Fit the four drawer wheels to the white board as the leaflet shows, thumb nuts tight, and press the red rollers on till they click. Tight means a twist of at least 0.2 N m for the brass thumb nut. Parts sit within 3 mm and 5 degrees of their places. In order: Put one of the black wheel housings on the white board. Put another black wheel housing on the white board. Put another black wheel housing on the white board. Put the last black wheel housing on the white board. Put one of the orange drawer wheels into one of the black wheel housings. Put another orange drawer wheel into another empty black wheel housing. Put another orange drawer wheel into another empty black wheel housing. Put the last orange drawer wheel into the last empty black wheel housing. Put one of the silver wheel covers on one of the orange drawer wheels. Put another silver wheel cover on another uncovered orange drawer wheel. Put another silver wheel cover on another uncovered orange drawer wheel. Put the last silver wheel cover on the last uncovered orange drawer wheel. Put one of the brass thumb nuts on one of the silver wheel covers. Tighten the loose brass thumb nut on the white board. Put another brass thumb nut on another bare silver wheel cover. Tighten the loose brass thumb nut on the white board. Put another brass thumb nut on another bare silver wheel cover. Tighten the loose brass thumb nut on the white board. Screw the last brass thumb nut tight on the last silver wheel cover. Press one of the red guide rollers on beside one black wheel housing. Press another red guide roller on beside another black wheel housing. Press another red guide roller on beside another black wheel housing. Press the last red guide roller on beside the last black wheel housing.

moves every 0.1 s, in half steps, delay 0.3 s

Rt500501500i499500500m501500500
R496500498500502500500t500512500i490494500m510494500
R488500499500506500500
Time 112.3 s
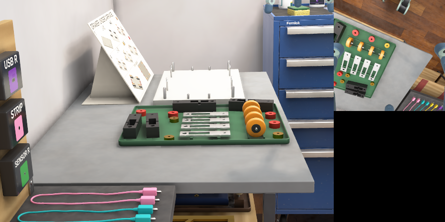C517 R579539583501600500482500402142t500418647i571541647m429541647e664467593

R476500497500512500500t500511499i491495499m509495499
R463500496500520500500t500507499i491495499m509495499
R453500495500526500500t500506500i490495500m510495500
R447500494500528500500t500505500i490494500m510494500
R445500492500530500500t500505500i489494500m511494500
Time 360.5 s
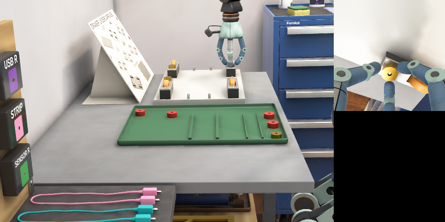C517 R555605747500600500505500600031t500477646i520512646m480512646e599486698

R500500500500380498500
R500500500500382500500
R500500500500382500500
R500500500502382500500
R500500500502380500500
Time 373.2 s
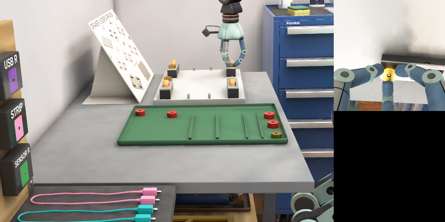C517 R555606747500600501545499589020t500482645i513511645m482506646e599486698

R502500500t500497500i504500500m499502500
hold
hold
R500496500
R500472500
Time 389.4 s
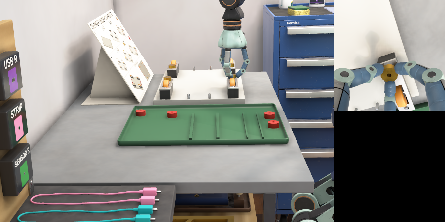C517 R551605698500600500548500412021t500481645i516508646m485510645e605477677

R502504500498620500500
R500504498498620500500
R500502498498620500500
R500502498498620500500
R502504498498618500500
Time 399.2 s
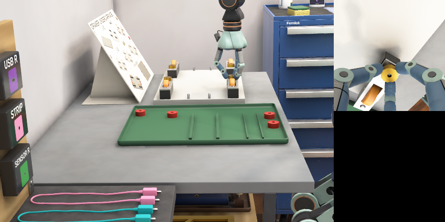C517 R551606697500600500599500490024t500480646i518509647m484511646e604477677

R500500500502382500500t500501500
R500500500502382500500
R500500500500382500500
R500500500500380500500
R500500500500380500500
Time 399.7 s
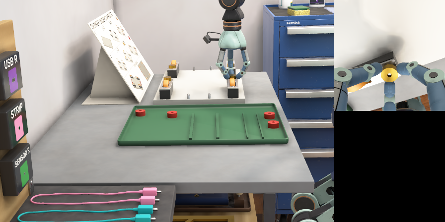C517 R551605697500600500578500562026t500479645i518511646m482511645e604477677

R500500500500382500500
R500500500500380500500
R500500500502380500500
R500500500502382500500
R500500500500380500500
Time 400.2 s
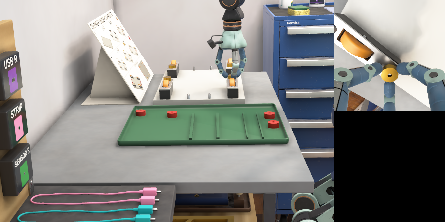C517 R551605697500600500479500598026t500479645i518511646m482511646e605477677

R500500500500382500500
R500500500502380500500
R500500500502382500500m501500500
R500500500502382500500
R500500500500380500500
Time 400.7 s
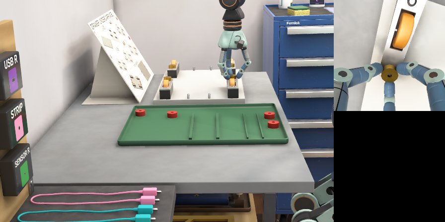C517 R551605697500600500403500523026t500479645i518511646m482511646e605477677

R500500498500380500500
R500500500502380500500
R500500500502380500500
R500500500502380500500t500501499
R500500500502380500500
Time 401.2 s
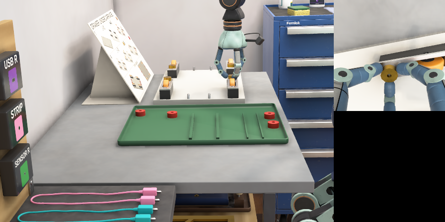C517 R551605697500600499436499423026t500479646i518511646m482511646e605477677

R500500500502380500500
R500500500502382500500t500497501i497498500m498500500
R500502500500400500500t500501500i496497498m503497499
R500502500500424500500t500505499i491494496m509495497
R498500500500458500500t500510496i488492493m513493494
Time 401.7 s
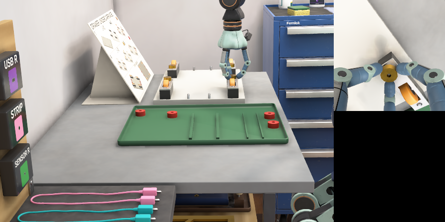C517 R551605697500600500541500409026t500479645i518511646m482511646e605477677

R498498500500486500500t500507498i491493495m509495496
Rt500504498i493494496m506497497
Rt500505498i492493495m508496496
R500500500500506500500t500507497i490492494m510495495
R500500500500530500500i489492494m511495495
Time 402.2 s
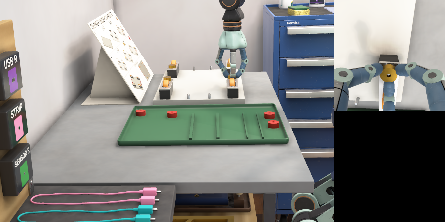C517 R551606697500600500585500447022t500480645i515511646m484509645e604477677

R498500500500560500500
R498500500500590500500t500504498i493495496m506497497
R500500500500610500500m506496497
R500500500498618500500t500506498i491494495m508495496
R500500500498618500500t500507497i489493494m509494495
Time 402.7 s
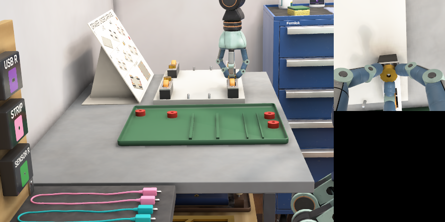C517 R551606697500600500571500429022t500480645i515510645m485510645e604477677

R500500500500620500500t500508497m510494495
R500500500500620500500
R500500500498620500500
R500500500498620500500
R502500500498620500500
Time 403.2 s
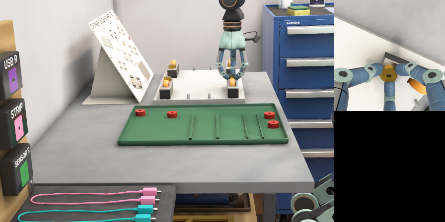C517 R551606697500600500471500404022t500480645i516510645m484509645e604477677

R502500500498620500500
R500500500500620500500
R500500498500618500500
R500500498498620500500
R500500498498620502500
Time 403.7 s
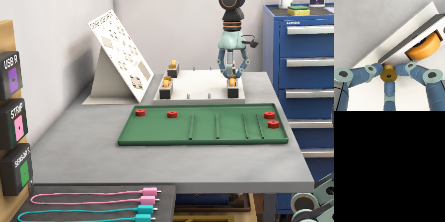C517 R551606697500600500401500485022t500480645i515510645m484510645e604477677

R500500498498620500500
R500498498498618500500
R500500500500618500500
R500500498500620500500
R500498498498622502500
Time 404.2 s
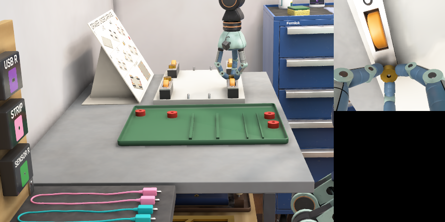C517 R551606697500600500443500582022t500481645i515510645m484510645e604477677

R500498500498618502500
R500500500500618500500
R500500498500620500500i488494495m510492495
R500498498500620500500
R500498500498616500500t500505498i491495496m507494496
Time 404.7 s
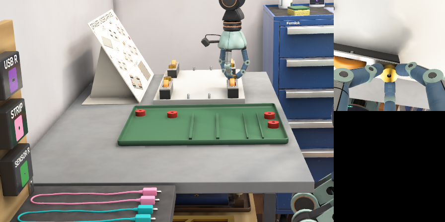C517 R551606698500600500548500588022t500481645i516510645m484510645e604477677

R498500500498600502500t500502499i497498498m502498498
R500500500500574500500t500499500i501500500m499501500
R500498498500514500500t500498500i502500500m499501500
R498496498500454500500t500499500
R500496500502414500500
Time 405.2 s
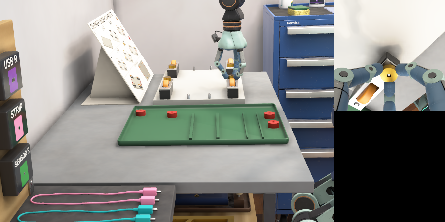C517 R551606697500600500600500501022t500480645i516511646m484510645e604477677

R500500500502392500500t500501500
R500500500500384500500i499500499
R500500500500382500500
R500500500502378500500i499499499
R500500500502378500500
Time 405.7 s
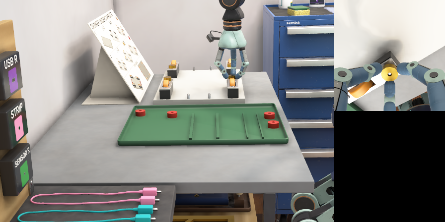C517 R551605697500600500590500543026t500479645i518512646m483511646e605477677

R500500500500382500500
R500500500500382500500
R500500500502382500500
R500500500502382500500i499499500
R500500500500382500500
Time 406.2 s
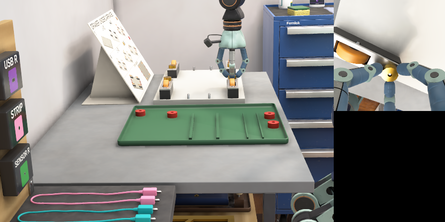C517 R551605697500600500501500600026t500480645i518511645m482511646e605477677

R500500500500380498500m502500499
R500500500502382500500
R500500500502382500500
R500500500502382500500
R500502500502380500500
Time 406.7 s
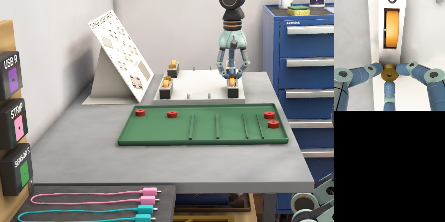C517 R551605697500600500411500545025t500480645i517511645m482511646e605477677

R500500500502380500500
R500500500502380498500
R500500500502380498500i500501500
R500500500500380500500i501500500
R500500500500382500500t500500499i501500500
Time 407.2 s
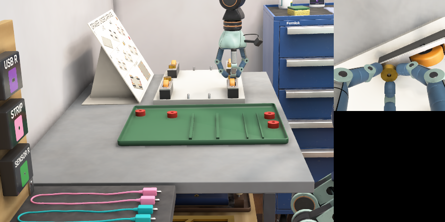C517 R551605697500600500420500440025t500479646i517511645m483511645e605477677

R500500500502382500500i500499500
R500500498502380500500m501499500
R500500500502382500500t500497501i498498501m497501501
R500500500500402500500t500497502
R500500500500424500500i497498501
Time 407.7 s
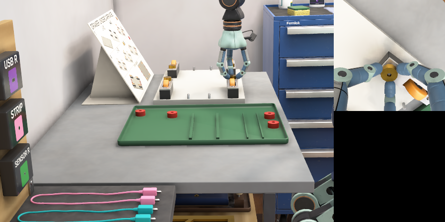C517 R551605697500600500518500402026t500479645i518511646m483511645e605477677

R500500500500456500500t500502499i497497498m503497499
Rt500507497i492494495m509494496
Rt500510496i488492492m513492494
R498500500
R498500500500506500500
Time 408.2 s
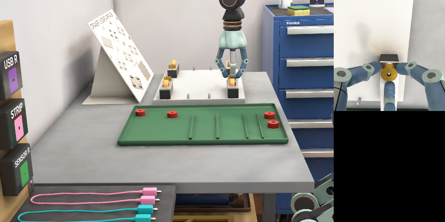C517 R551605697500600500584500445028t500476646i517511647m481512646e605477677

R498500500500530500500i489493494m509495496
R498500500500560500500
R498500500500588500500
R498500500500610500500
R498500500498618500500
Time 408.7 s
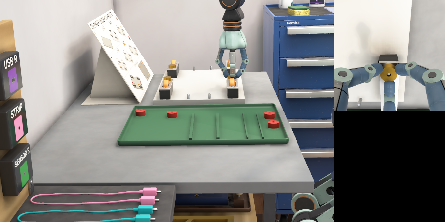C517 R551606697500600500579500438022t500480645i516510646m485509644e604477677

R498500500498622502500
R500500502500620500500
R500500502500620500500
R500500500498618500500
R500500500498620500500
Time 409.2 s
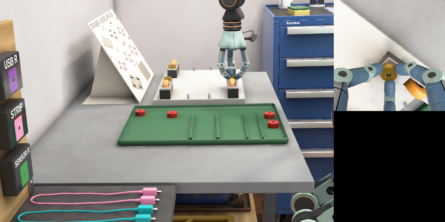C517 R551606697500600500493500400022t500480645i516509646m485509644e604477677

R500500502498618500500
R500500502498620500500
R500500500498620500500
R502500500498620500500
R502500500500620500500
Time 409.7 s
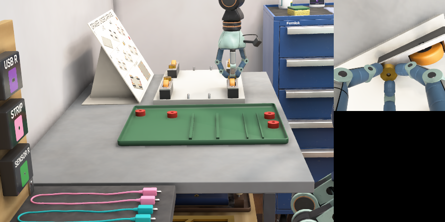C517 R551606697500600500407500463022t500480645i516509646m485509645e604477677

R502500500500618500500
R502500500498620502500
R502500500498620502500
R500498500498620500500i488495494m509494495
R500500498498620500500
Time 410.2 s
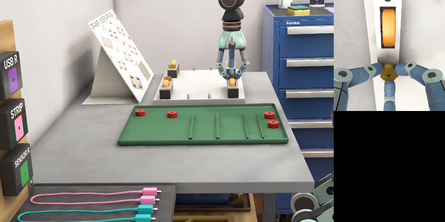C517 R551606698500600501426500567022t500480645i516510646m485509645e604477677

R500500498500620500500
R500498498500620500500
R500498498500620502500
R500500498500620502500i489493494
R500500498498620500500
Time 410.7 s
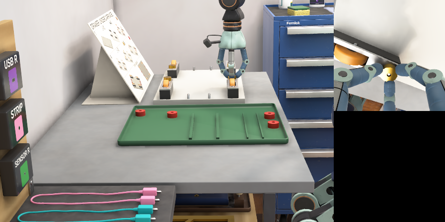C517 R551606698500600500528500596022t500480645i515510646m485509645e604477677

R500498498498616500500t500505498i492495496m507495497
R500498498500598500500t500502499i497499499m502498499
R498498500500574500500t500499500i500501500m499501500
R498498500500514500500i500501500
R498498500500456500500
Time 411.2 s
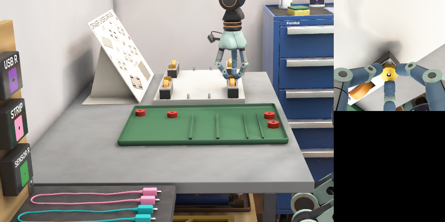C517 R551606697500600500598500518022t500480645i516510646m485509645e604477677

R500498500502414500500
R500498500502392500500t500501500
R500500500500384500500i499499499m501499500
R500500500500382500500
R500500500502382500500i499498499
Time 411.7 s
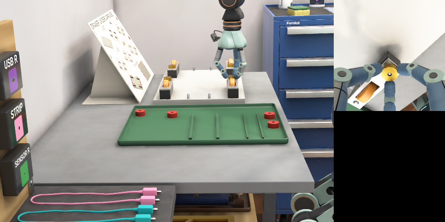C517 R551605697500600500598500521025t500479645i517512646m483510645e605477677

R500500500502382500500
R500500500500382500500
R498500500500384500500i499498499m502500499
R498500500502384500500i499498499
R500502500502380500500
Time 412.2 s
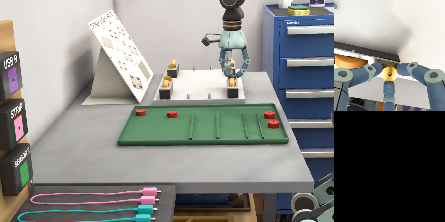C517 R551605697500600501525500597025t500480645i517512646m482510645e605477677

R500502500502380498500m503500499
R500500500502382498500m503500499
R500500500500384500500
R500500500500382500500m504500499
R500500500502384500500
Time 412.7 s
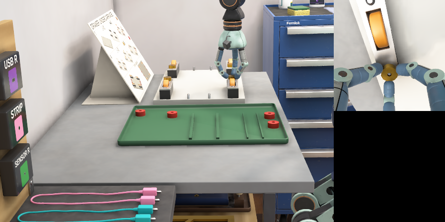C517 R551605697500600500425500566025t500480645i517511645m482510645e605477677

R500500500502380500500t500501499i499498500
R500500500502382498500m503500499
R500500500502382498500
R500500500502382500500
R502500500500384500500
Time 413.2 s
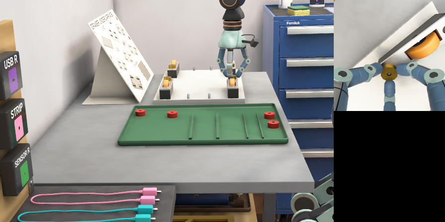C517 R551605697499600500407500463024t500479645i517511645m483510645e605477677

R502500500500382500500t500502500
R500502500502382500500
R500502500502382500500i498498500
R500502500502386500500t500499501i499498500m500500501
R500502500502404500500t500502499i495495497m504497498
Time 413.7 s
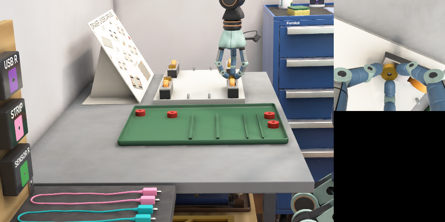C517 R551605697500600500491500400024t500480645i517511646m483510645e605477677

R500502500502422500500t500507497i490492494m509494496
R500502500500456500500t500509496i488492493m511493494
Rt500506498i491493496m508496497
R498500500500498500500t500504499i494495498m506498498
hold
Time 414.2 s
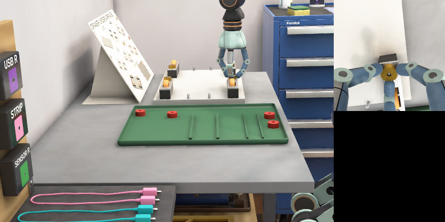C517 R551605697500600500571500430023t500480645i516511646m483510645e605477677

R500500500500506500500t500506497i491493495m509496496
R500500500500530500500t500512494i484488490m516492491
R500502500500558500500
R500502500500588500500t500510495i486490492m513493493
R500500500498608500500
